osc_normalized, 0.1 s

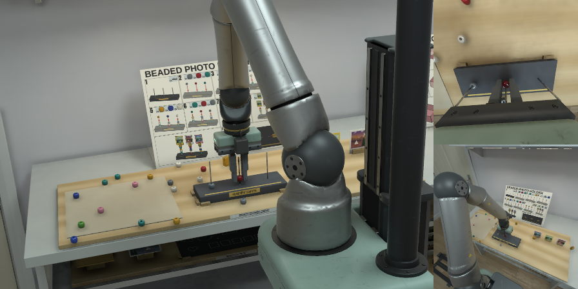R 94 -380 55, 0 0 -100, -100 -3 0, 15. Base. Camera 416 990 682, -18 -92 -36, -97 22 -6

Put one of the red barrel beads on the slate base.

[0.000, 0.000, -0.015, 0.000, 0.000, 0.000, 0.81, 0.000, 0.000, 0.000]
